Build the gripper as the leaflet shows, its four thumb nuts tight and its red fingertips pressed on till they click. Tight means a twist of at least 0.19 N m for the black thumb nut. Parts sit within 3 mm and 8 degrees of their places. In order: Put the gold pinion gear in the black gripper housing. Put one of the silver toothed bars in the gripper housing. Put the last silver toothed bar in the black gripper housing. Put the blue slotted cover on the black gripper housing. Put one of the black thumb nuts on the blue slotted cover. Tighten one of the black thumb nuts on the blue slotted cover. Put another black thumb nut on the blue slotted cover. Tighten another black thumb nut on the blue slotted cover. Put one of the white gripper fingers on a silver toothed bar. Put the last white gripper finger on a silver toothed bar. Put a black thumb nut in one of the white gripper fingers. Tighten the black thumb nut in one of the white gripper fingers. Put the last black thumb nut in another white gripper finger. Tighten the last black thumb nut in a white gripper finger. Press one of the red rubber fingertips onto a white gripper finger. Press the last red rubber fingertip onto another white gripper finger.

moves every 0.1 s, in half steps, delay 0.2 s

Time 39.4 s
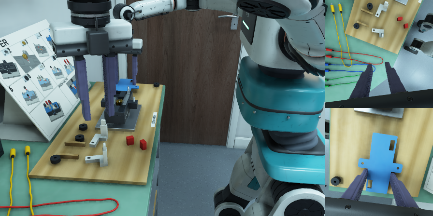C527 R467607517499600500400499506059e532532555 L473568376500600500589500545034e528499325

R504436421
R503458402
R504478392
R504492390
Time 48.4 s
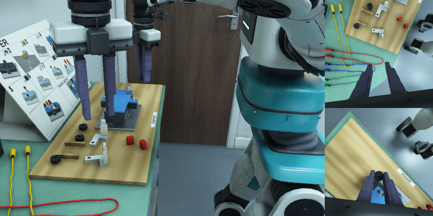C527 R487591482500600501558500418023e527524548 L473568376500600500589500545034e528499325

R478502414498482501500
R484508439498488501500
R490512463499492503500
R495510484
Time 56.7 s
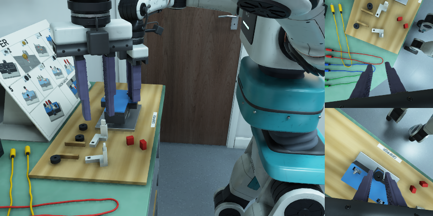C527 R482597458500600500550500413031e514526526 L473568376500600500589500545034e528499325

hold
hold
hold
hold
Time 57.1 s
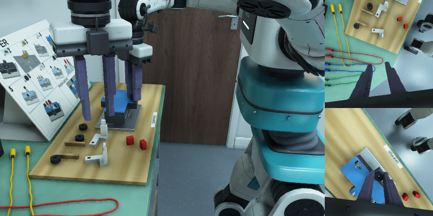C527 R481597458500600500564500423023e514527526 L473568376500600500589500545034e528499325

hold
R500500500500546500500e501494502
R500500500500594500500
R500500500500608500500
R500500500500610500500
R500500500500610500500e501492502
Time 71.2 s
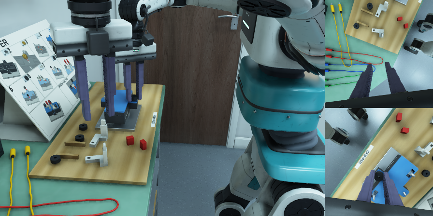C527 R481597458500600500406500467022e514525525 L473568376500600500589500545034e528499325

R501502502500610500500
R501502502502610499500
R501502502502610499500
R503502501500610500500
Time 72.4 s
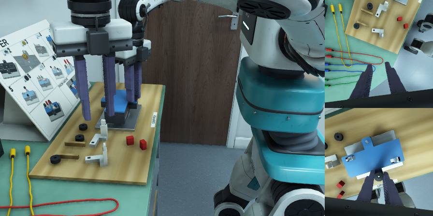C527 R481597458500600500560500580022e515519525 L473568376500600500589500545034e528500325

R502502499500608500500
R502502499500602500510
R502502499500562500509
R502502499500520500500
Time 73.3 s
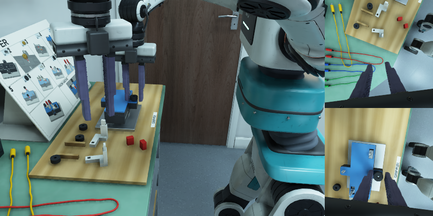C527 R482598458500600500600500491031e515517524 L473568376500600500589500545034e528500325

R499500498500410500500
R500500500500392500500
R501500502500390500500
R500500500500390500500
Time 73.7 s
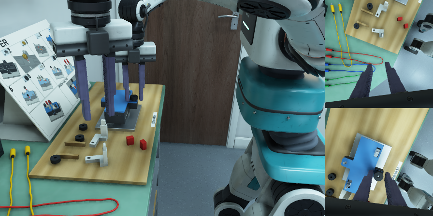C527 R482597458500600500596500527031e515518524 L473568376500600500589500545034e528500325

R499500498500388500500e501506504
R500500500500388500500
R500500500500390500500
R500500500499390498500
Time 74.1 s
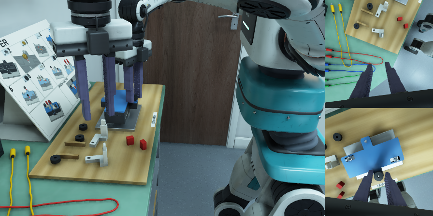C527 R482597458500600500543500590031e514520524 L473568376500600500589500545034e528499325

R500500500499388498500
R500500500498388501500
R500500500498390501500
R500500500500390500500e501500502
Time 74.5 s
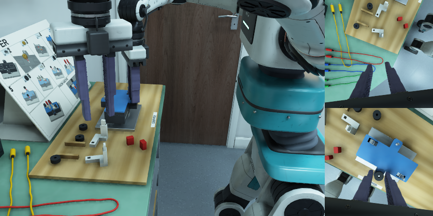C527 R482597458501600500459500591031e514522525 L473568376500600500589500545034e528499325

R500500500500390500500
R500500500500388500500
R498500501500388500500
R500500500500390500500
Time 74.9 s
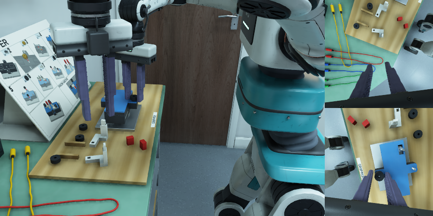C527 R482597458500600500404500530031e514523525 L473568376500600500589500545034e528500325

R500500500500390500500
R500502500500390500500
R500500500500390500500
R500500500500388500500
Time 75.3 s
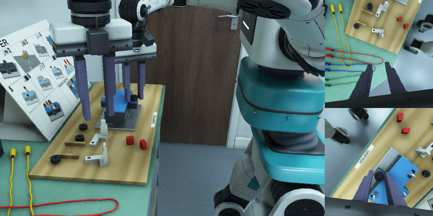C527 R482597458500600500415500447031e514525526 L473568376500600500589500545034e528499325

R500500500500396500469
R500500500500436500500
hold
hold
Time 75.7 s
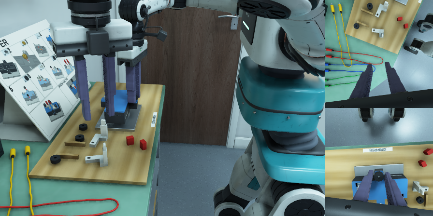C527 R481597458500600500482500402031e514527526 L473568376500600500589500545034e528499325

hold
hold
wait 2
R500500500502540499500e499488496
R500500500502580499500
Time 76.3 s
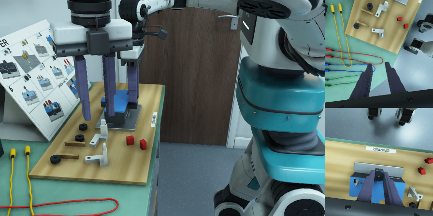C527 R481597458500600500491500400022e514527526 L473568376500600500589500545034e528499325

R500500500500592500500
R501500502500594500500
R501500502502594499500
R501500502502594499500
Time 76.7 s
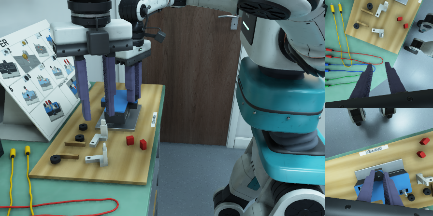C527 R481597458500600500446500416022e514525526 L473568376500600500589500545034e528500325

R501500502500594500500
R501500502500594500500
R501500502501594497500
R501500502499594498500
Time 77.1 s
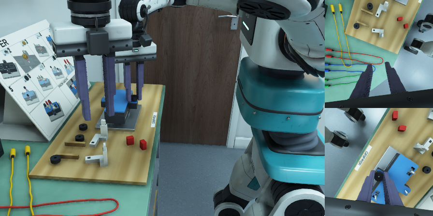C527 R481597458500600500404500473022e514524525 L473568376500600500589500545034e528500325

R501500502500594500500
R501500502502594499500e499488496
R503500501500594500500
R503500501500594500500
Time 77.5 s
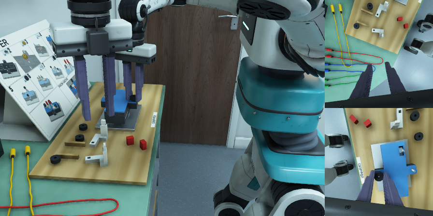C527 R481597458500600500410500544022e514524525 L473568376500600500589500545034e528500325

R503500501499592498500
R503500501499592498500
R503500501500594500500
R503500501500594500500
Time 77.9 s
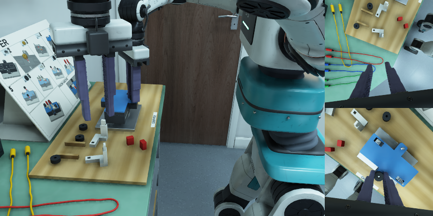C527 R481598458500600500461500592022e514522525 L473568376500600500589500545034e528499325

R503500501499594498500e501488497
R503500501499594498500
R503500501500596500500
R503500501500592500500
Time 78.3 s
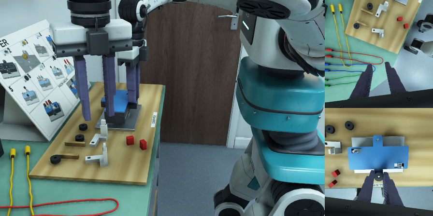C527 R481598458500600500532500595022e514520525 L473568376500600500589500545034e528499325

R500500500500484500500
hold
hold
R500500500500496500500
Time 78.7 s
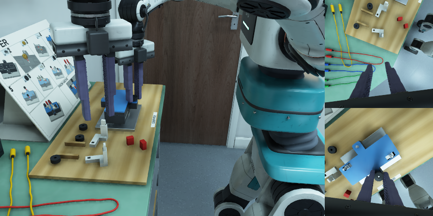C527 R481598458500600500565500576023e515519525 L473568376500600500589500545034e528499325

hold
R500500500500502500500
R502498499500522500500
R502498499500544500500
R502498499500536500500
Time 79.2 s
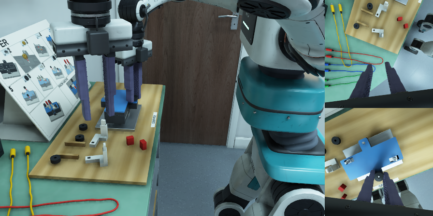C527 R481598458500600500558500581022e514520525 L473568376500600500589500545034e528499325

hold
hold
R500498500500504500510
R500498500500504500509
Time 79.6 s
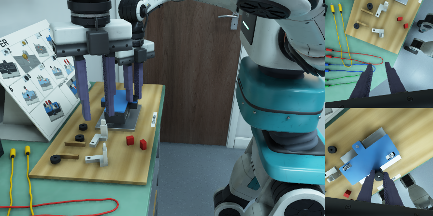C527 R481598458500600500573500568023e514519525 L473568376500600500589500545034e528499325

hold
hold
hold
R500500500500500500500
hold
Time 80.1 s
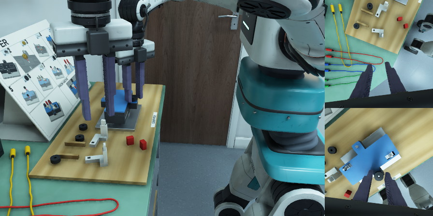C527 R481597458500600500574500567032e515519525 L473568376500600500589500545034e528499325

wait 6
R498500501
hold
hold
hold
R501474502 L480500513500484500504
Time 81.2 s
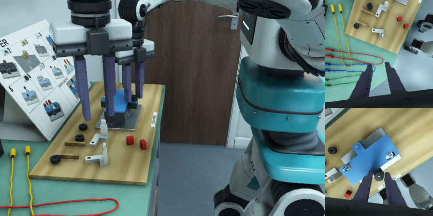C527 R481597458500600500574500567032e515519525 L473568376500600500589500545034e528499325

R504444507 L458502527500464500500
R515424523 L439506542500438500500
R533418543 L427512550500418500500
R548426567 L427520550501410502500e449490576
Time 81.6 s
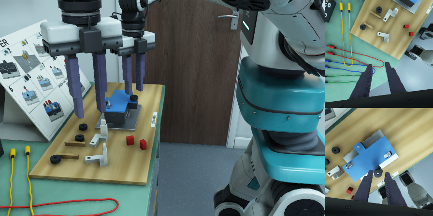C527 R482589459500600500574500567032e515516525 L466568380500600500579500562034e525498329

R560440585 L433528544499406503500e452510565
R568454594 L441538538499406503500e457526554
R571468597 L448548534499408503500e463524553
R573478601 L454556528499408503500e468526547
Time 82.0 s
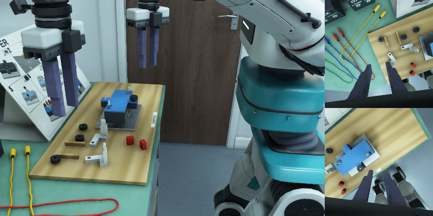C527 R493573475499600499574501567032e525508540 L451573390501600500520500598038e513498345

R574484602 L461562525501408502500e471540536
R574490602 L470574520501406502500
R574492600 L475582514499406503500e478546524
R569496596 L482584509499412503500e481550515
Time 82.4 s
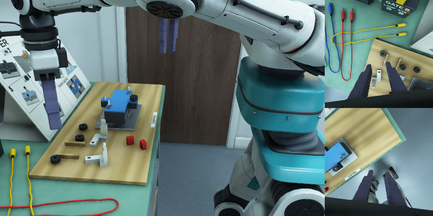C527 R509569498499600499574501567032e544510560 L442587397501600500451500587038e505505356

R564500587 L488582508501424502500
R547500565 L495566503501446502500
R532500541 L498544501498466501500
R516502521 L497520499500484500500
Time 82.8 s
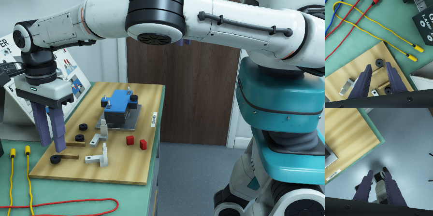C527 R523568517499600499574501567032e568518574 L438605398501600500409500542038e500516361

R504502507 L500506500
hold
hold
L499514498
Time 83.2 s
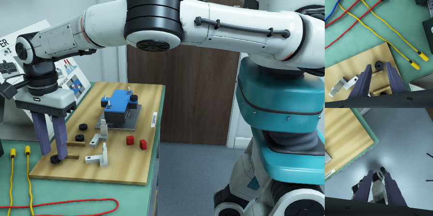C527 R526568521500600500574501567032e575521575 L438609399500600500405500532038e499519362

L497528499498500501500
L500524500
L500510500
hold
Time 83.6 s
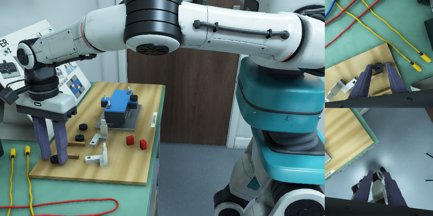C527 R526568521500600500574500567032e575521575 L438613399500600500405500532038e499520362

hold
L500500500500500500462
hold
hold
hold
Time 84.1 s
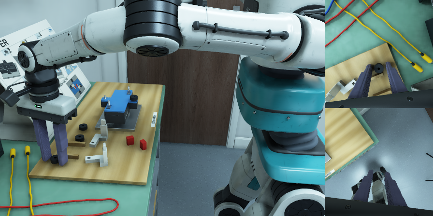C527 R526568521500600500574500567032e574521575 L438613398500600500405500532037e499521362

hold
hold
L502474503
L504448509
L510430530500494500500
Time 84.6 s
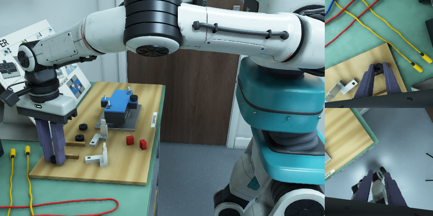C527 R526568521500600500574500567032e574521575 L438613398500600499405500532023e499521362

L518426553502486499500
L528434580500482500500
L537452600500480500500
L539468611500476500500
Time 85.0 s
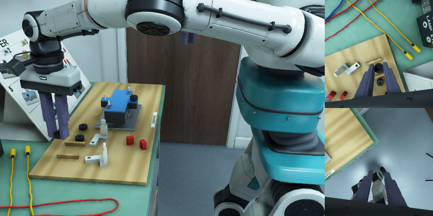C527 R526568521500600500574500567032e574521575 L441597407499600500403499525023e500513364

L539480615502476499500
L540488617502476499500
L542496616502476499500e505492585
L539502608500480500500
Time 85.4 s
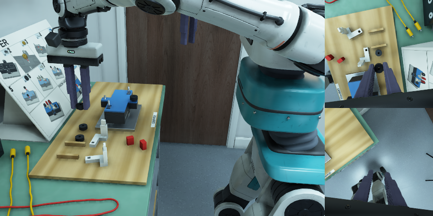C527 R526568521500600500574500567032e574521575 L449591432499600500400499508023e500507377

L534504597500484500500
L525510572502490499500
L514512543501494502500
L506506520
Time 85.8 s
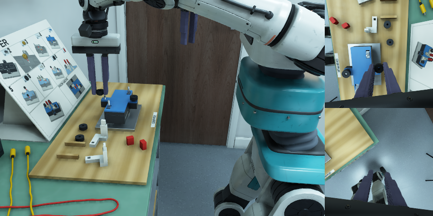C527 R526568521500600500574500567032e574521575 L458591455500600499400500493023e502507395

L502502506
L500500500502500499500
hold
hold
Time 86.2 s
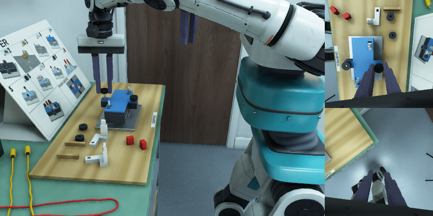C527 R526568521500600500574500567032e574521575 L459593459499600500400499491023e502509400

L500502500
L500506500
L500508500
L500508500
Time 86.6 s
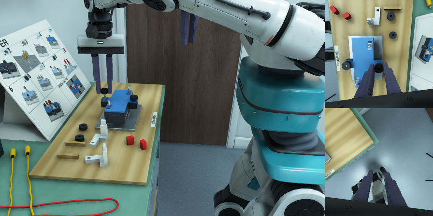C527 R526568521500600500574500567032e574521575 L459593459500600500400500491023e502509400

L500510500
L499510498
L499508498
L500508500
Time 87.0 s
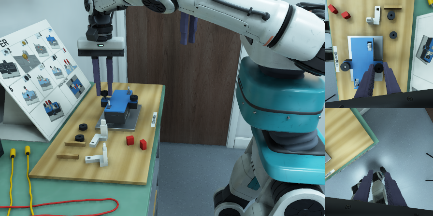C527 R526568521500600500574500567032e574521575 L459595459500600500400500491023e502510400

hold
hold
L500500500500546500500
L500500500500594500500
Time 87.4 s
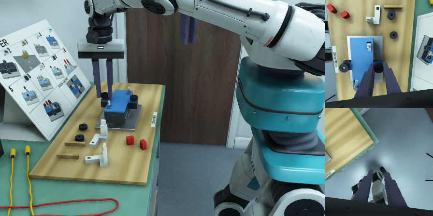C527 R526568521500600500574500567032e574521575 L459596459500600500400500491023e502511400

L500502500500608500500
L500502500500610500500
L500502500500610500500
L500502500500610500500
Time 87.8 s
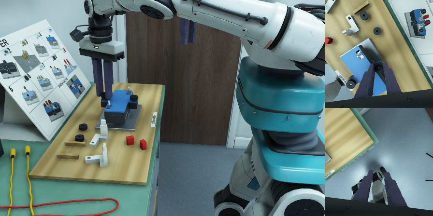C527 R526568521500600500574500567032e574521575 L459596459500600500416500555023e501513399

L500502500498610501500
L500502500498608501500
L500502500500608500500
L502502499499610498500
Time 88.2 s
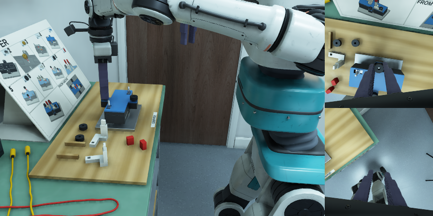C527 R526568521500600500574500567032e574521575 L459596459500600500486500599023e500516398

L502502499499610498500
L502502499500610500500
L502502499500610500500
L502502499497610499500
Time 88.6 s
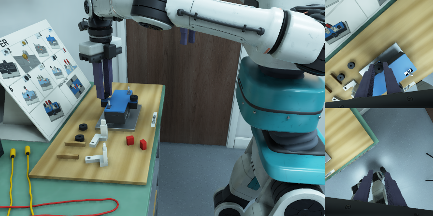C527 R526568521500600500574500567032e574521575 L459596459500600500565500576023e499518397

L502502499497610499500e501504504
L502502499500610500500
L501502497500610500500
R500500500 L501502497499608498500
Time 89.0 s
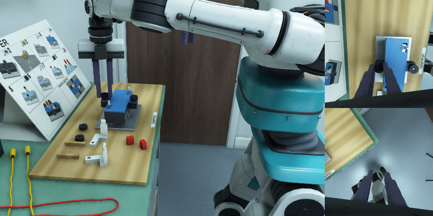C527 R526568521500600500574500567032e574521575 L459596460500600500600500502023e499520397

L501502497500608500500
L499502498498610501500
L499502498497610499500
L499502498499610498500
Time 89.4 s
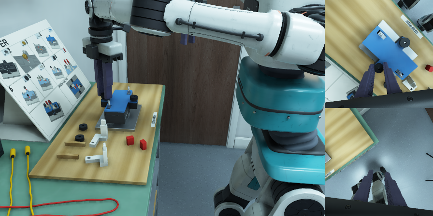C527 R526568522500600500574500567032e575521575 L459596459500600501568501426023e498522395

L499502498500610500500
L499502498498608501500
L499502498498608501500
L499502498500602500510
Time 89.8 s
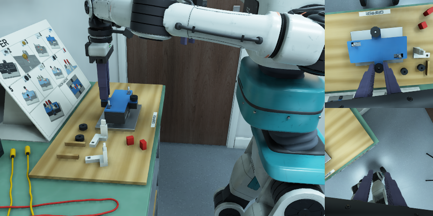C527 R526568521500600500574500567032e575521575 L459596459500600501489501401023e498523395

L500502500500564500508
hold
L498500501498502501500
L498498501498492501500
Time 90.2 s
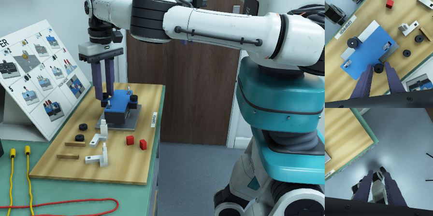C527 R526568521500600500574500567032e575521575 L459597459500600500436501424033e498525395

L500498500500454500500e501490504
L500500500500412500500
L500500500500394500500
L501500502500390500500
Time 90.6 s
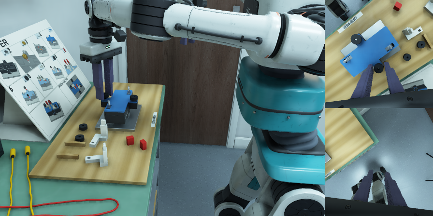C527 R526568521500600500574500567032e575520575 L459596459500600500456500410031e498524396

L500500500501390502500
L500500500501390502500
L499500498502390499500
L500500500502390499500
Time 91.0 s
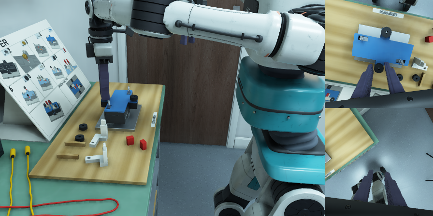C527 R526568521500600500574500567032e575520575 L459597459500600500538500408031e498523396

L500500500500390500500
L500500500500392500500e504484502
L500500500501392502500
L500498500500390500500
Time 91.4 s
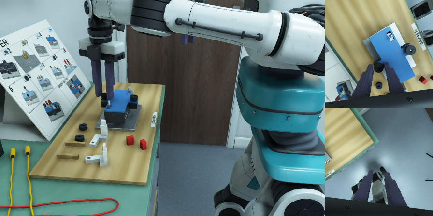C527 R526568521500600500574500567032e575520575 L459597459500600500595500467031e499522396

L500500500500390500500
L500500500500390500500
L501500502500390500500
L500500500500392500500
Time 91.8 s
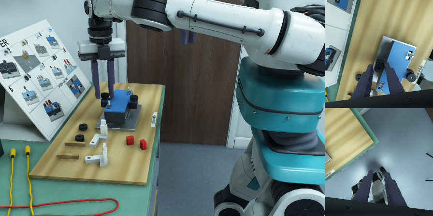C527 R526568521500600500574500567032e575521575 L459597459500600500587500549031e499519397

L500500500501392502500
L500500500501390502500
L500500500500390500500
L500500500500390500500
